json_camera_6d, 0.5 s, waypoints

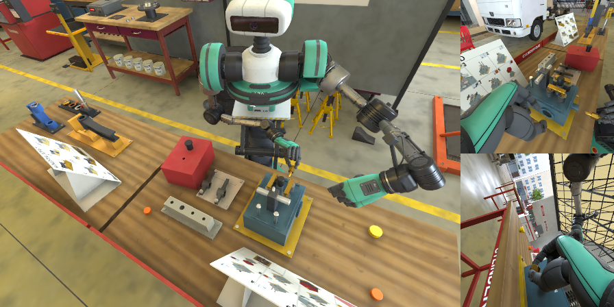R 276 55 979, 8 100 -2, 69 -7 -72, 3, tips 17 34 124, 17 58 125, 7 45 62, -10 43 56, -22 42 50. L 331 104 690, -11 20 97, 93 -32 17, 12, tips 15 -28 124, 15 -66 126, 6 -43 74, -10 -40 66, -22 -39 60. Base. Camera 1647, -10 -68 -73
{"right": {"position": [0.276, 0.055, 0.979], "rotation": [0.717, -0.040, 0.696, 0.693, -0.073, -0.717], "gripper": 0.003, "thumb": [0.017, 0.034, 0.124], "index": [0.017, 0.058, 0.125], "middle": [0.007, 0.045, 0.062], "ring": [-0.010, 0.043, 0.056], "little": [-0.022, 0.042, 0.050]}, "left": {"position": [0.331, 0.104, 0.690], "rotation": [-0.346, -0.925, 0.153, 0.932, -0.321, 0.167], "gripper": 0.012, "thumb": [0.015, -0.028, 0.124], "index": [0.015, -0.066, 0.126], "middle": [0.006, -0.043, 0.074], "ring": [-0.010, -0.040, 0.066], "little": [-0.022, -0.039, 0.060]}, "base": [0.000, 0.000, 0.000]}

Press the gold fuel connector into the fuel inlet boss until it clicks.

{"right": {"position": [0.272, 0.063, 0.972], "rotation": [0.715, -0.044, 0.697, 0.694, -0.077, -0.716], "gripper": 0.000, "thumb": [0.018, 0.051, 0.118], "index": [0.019, 0.042, 0.118], "middle": [0.007, 0.046, 0.063], "ring": [-0.010, 0.043, 0.056], "little": [-0.022, 0.042, 0.050]}, "left": {"position": [0.330, 0.104, 0.689], "rotation": [-0.346, -0.925, 0.156, 0.932, -0.321, 0.167], "gripper": 0.012, "thumb": [0.015, -0.028, 0.124], "index": [0.016, -0.066, 0.125], "middle": [0.006, -0.043, 0.074], "ring": [-0.010, -0.040, 0.066], "little": [-0.021, -0.039, 0.060]}, "base": [0.000, 0.000, 0.000]}
